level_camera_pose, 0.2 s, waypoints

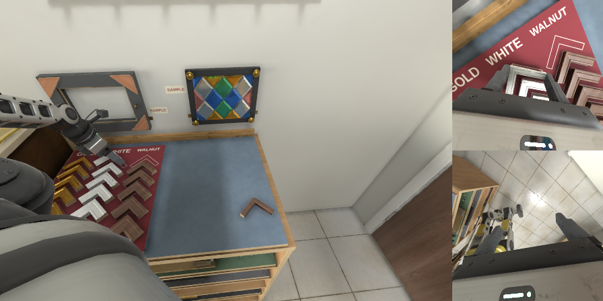R 440 185 -107, 0 100 0, 82 0 -57, 110. L -397 482 488, 21 95 25, 77 0 -64, 71. Base. Head 35 43. Camera 545, 0 68 73, 100 0 0
R610546223500600500582500443110 L401620372521595525577500436071 B500500500 E500500

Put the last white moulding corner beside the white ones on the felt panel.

L401624372521594525578499437061
